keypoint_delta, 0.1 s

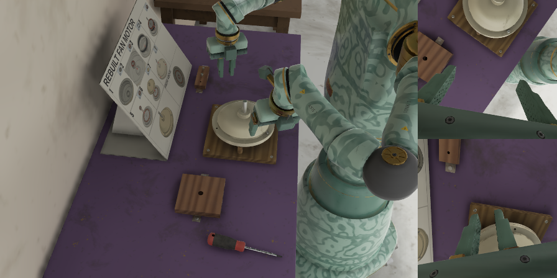R 55 960 1172, 0 100 -1, 96 0 26, 22. L 157 863 843, -8 94 33, 97 -1 25, 90. Base. Camera 1090, 0 73 68, 100 0 0

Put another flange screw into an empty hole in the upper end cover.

R477521541497499505498500498 L500500500 B500500500
